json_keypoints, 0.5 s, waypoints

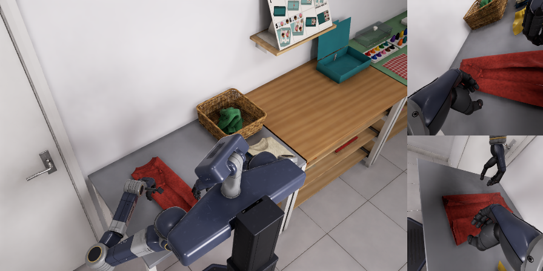R 301 -78 877, -4 4 -100, 71 71 0, 26, tips 15 26 124, 21 67 125, 4 67 125, -12 68 122, -28 70 109. L 450 112 893, -3 -4 -100, -70 71 -1, 26, tips 15 -26 125, 21 -67 126, 4 -68 125, -13 -68 122, -27 -70 109. Base. Camera -525 524 2389, 55 -41 -73, -60 -80 0
{"right": {"points": [305.7, -82.7, 997.2, 284.7, -94.3, 877.4, 317.0, -61.8, 877.4], "thumb": [14.9, 26.3, 124.1], "index": [21.0, 67.2, 124.9], "middle": [4.0, 67.1, 125.2], "ring": [-12.3, 68.2, 121.8], "little": [-27.8, 70.0, 109.4]}, "left": {"points": [453.9, 116.5, 1012.4, 434.1, 128.4, 892.5, 466.5, 95.7, 892.7], "thumb": [14.7, -26.2, 124.6], "index": [21.0, -67.1, 125.5], "middle": [4.3, -67.5, 125.4], "ring": [-12.7, -67.9, 121.7], "little": [-27.4, -69.8, 109.4]}, "base": [0.0, 0.0, 0.000]}

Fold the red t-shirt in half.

{"right": {"points": [294.8, -96.2, 971.8, 271.6, -94.7, 851.9, 311.7, -72.7, 853.2], "thumb": [14.7, 26.1, 124.2], "index": [21.0, 67.1, 125.0], "middle": [4.0, 67.2, 124.9], "ring": [-12.4, 68.1, 121.9], "little": [-27.8, 69.8, 109.4]}, "left": {"points": [307.4, 89.9, 975.3, 284.8, 86.1, 855.3, 327.6, 68.6, 856.7], "thumb": [14.6, -26.3, 124.5], "index": [21.0, -67.0, 125.5], "middle": [4.3, -67.5, 125.5], "ring": [-12.7, -67.8, 121.8], "little": [-27.3, -69.7, 109.4]}, "base": [-0.1, -0.1, 0.000]}
